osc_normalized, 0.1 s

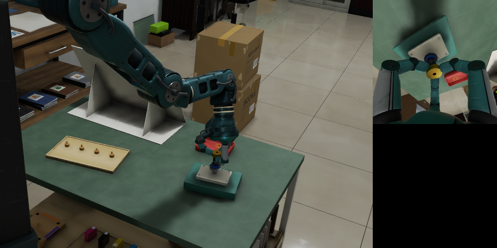R 562 82 103, 8 19 -98, 36 91 21, 23, tips 0 -22 135, 16 9 135, -17 10 136. Base. Camera -297 -812 871, 56 68 -47, 80 -60 7

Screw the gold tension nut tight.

[0.005, -0.003, 0.000, -0.002, -0.002, -0.358, 0.88, 0.000, 0.000, 0.000, 0.000, 0.000, 0.000, 0.000, 0.000, 0.000, 0.000, 0.000, 0.000]
